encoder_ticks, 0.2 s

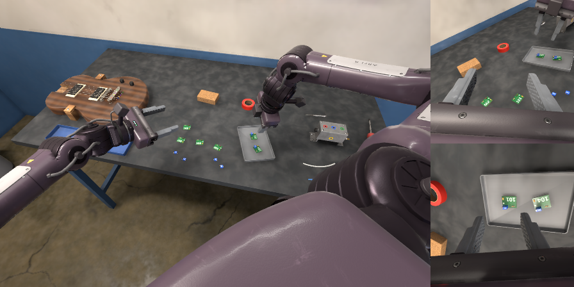R joints 103 96 -115 109 -66 -16 42, 411 -496 951, 26 -13 -95, -81 50 -30, 50. L joints 72 14 -92 70 -13 25 -132, 553 -214 1039, 3 -96 -28, -96 5 -28, 70. Torso joints 788. Camera 114 -50 1492, 48 -38 -79, -63 -78 0
3223,3138,744,3292,1299,1864,2531,50,2862,2203,999,2850,1895,2337,542,70,788

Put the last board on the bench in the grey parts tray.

3275,3191,713,3358,1308,1792,2525,50,2862,2201,998,2848,1895,2338,542,70,789
